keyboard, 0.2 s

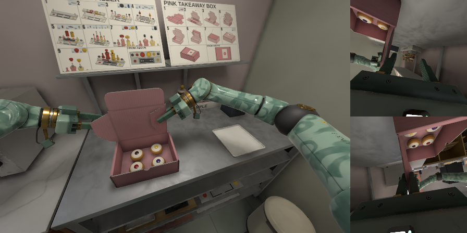R -62 283 386, -83 50 -25, 29 1 -96, 7. L -296 281 366, 69 50 52, -61 0 80, 62. Base. Head -18 35. Camera 443, 0 58 82, 100 0 0

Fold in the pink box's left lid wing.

R> x6 L> d17 s19 e5
